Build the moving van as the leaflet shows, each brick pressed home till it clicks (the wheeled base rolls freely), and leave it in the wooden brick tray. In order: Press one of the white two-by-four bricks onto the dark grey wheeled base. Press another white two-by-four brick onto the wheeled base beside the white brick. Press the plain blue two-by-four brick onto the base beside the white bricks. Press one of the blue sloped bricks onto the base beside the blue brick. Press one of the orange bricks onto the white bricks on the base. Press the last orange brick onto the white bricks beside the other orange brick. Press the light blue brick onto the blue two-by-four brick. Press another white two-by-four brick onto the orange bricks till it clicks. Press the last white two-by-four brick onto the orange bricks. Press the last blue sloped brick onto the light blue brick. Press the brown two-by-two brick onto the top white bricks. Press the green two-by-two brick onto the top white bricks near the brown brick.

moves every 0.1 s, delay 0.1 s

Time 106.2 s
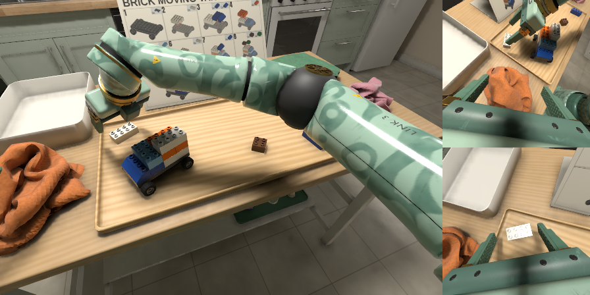C545 R435580351456581538565500576086e531544318 L408561306543579544571500429110e367537214 E479545

R495518506
R496522505
R498519502
R500514500
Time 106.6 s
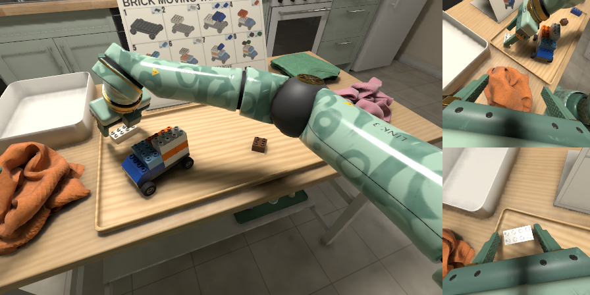C545 R434588353456581538565500576072e529549317 L408561306543579544571500429110e367537214 E479545

R500509499
hold
hold
R501499500
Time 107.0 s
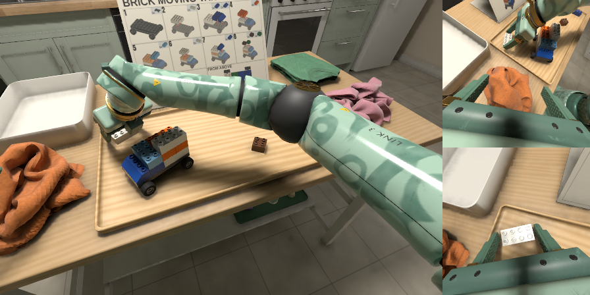C545 R433591353456581538565500576072e529550317 L408561306543579544571500429110e367537214 E479545

R501499500500499501476
hold
R500500499500500500500
R500500499
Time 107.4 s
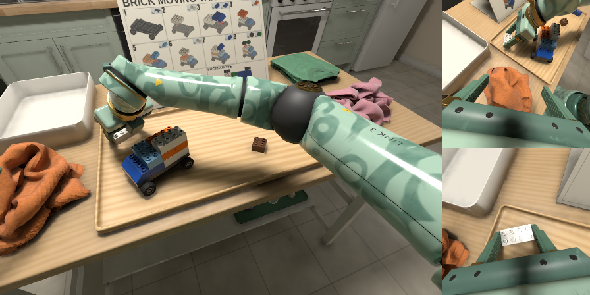C545 R434591353455581538565500576063e529550317 L408561306543579544571500429110e367537214 E479545

hold
hold
R501489499
R503478498
